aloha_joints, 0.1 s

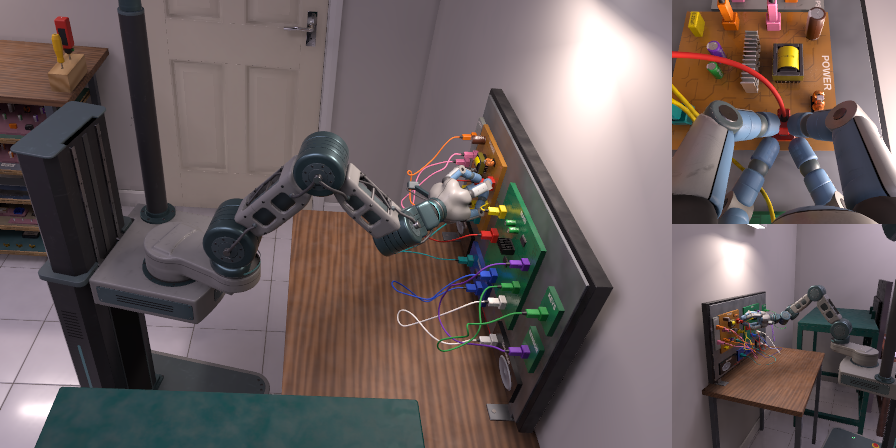R joints 14 -18 32 108 -61 -30 3, 731 251 326, 60 80 0, 56 -42 71, 18, tips 0 -17 155, 16 0 155, 0 20 158, -20 0 158. Torso joints 579. Base. Camera 528 -918 1068, -9 78 -62, 98 18 9
[0.252, -0.306, 0.561, 1.882, -1.069, -0.515, 0.044, 0.11, 0.000, -0.017, 0.155, 0.016, 0.000, 0.155, 0.000, 0.020, 0.158, -0.020, 0.000, 0.158, 0.579, 0.000, 0.000, 0.000]

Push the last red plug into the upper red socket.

[0.247, -0.301, 0.571, 1.864, -1.066, -0.513, 0.052, 0.02, 0.000, 0.005, 0.143, -0.020, 0.000, 0.127, 0.000, 0.020, 0.158, -0.020, 0.000, 0.158, 0.579, 0.000, 0.000, 0.000]
